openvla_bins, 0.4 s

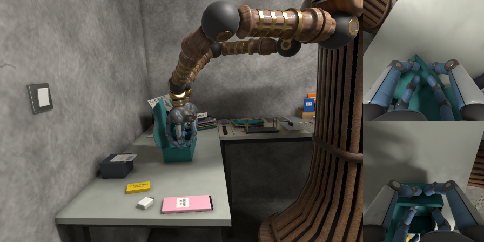R 36 70 1288, 7 98 17, 58 10 -81, 16, tips 0 -20 170, 18 -3 169, -2 16 169, -16 1 169. L 2 107 1085, 8 97 22, -12 23 -97, 35, tips 0 28 179, 27 0 179, 0 -27 179, -28 0 179. Base. Camera 1236, -8 -97 -21

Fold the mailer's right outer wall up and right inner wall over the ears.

125 123 126 138 213 143 0 128 131 127 125 130 127 128 123 126 133 128 126 128 128 126 127 129 128 46 128 128 128 128 128 128 128 128 128 128 128 128 128 128 128
